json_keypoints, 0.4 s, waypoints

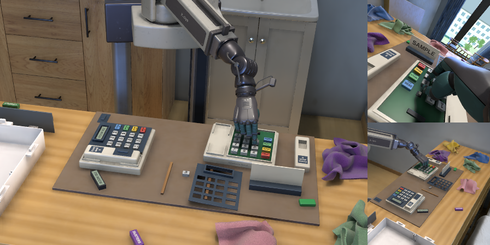R 621 228 60, 16 17 -97, 95 -28 11, 0, tips 15 37 122, 16 63 122, 7 33 70, -8 28 64, -17 31 56. Base. Camera 1986 -190 1025, -83 12 -54, 12 99 3
{"arm": {"points": [601.4, 207.3, 176.4, 611.6, 231.0, 58.8, 630.7, 225.4, 61.1], "thumb": [15.4, 37.4, 122.1], "index": [15.9, 63.3, 122.4], "middle": [6.9, 32.7, 69.9], "ring": [-7.6, 28.3, 64.0], "little": [-16.9, 31.2, 56.5]}, "base": [0.0, 0.0, 0.000]}

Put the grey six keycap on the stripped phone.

{"arm": {"points": [602.0, 207.1, 178.0, 612.3, 230.7, 60.4, 631.4, 225.2, 62.6], "thumb": [17.4, 51.5, 117.1], "index": [17.0, 53.6, 120.1], "middle": [6.9, 32.4, 70.0], "ring": [-7.9, 28.4, 63.4], "little": [-15.8, 30.4, 58.2]}, "base": [-0.1, -0.2, 0.000]}
